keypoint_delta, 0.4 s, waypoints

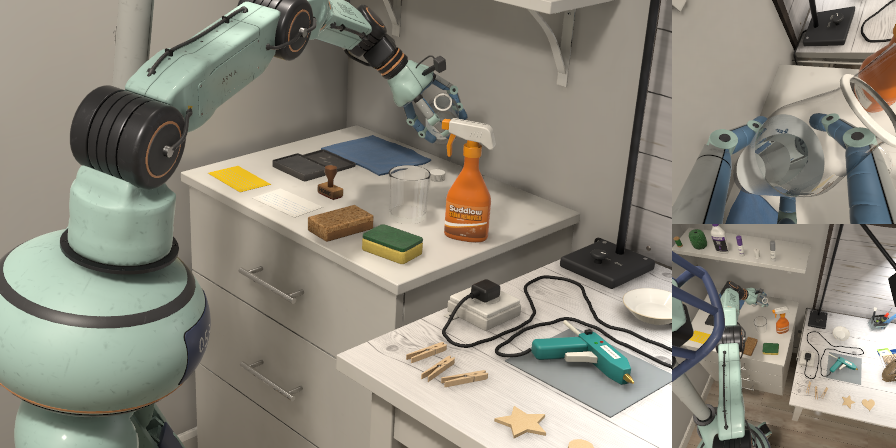R 235 705 2059, 70 71 -1, -65 64 -41, 66, tips 0 -29 152, 34 22 150, -43 33 150. Camera 870, 1 41 91, 100 -2 0

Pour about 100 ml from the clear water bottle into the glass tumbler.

R490500504469540498469511540t500524492i495490500m505487500
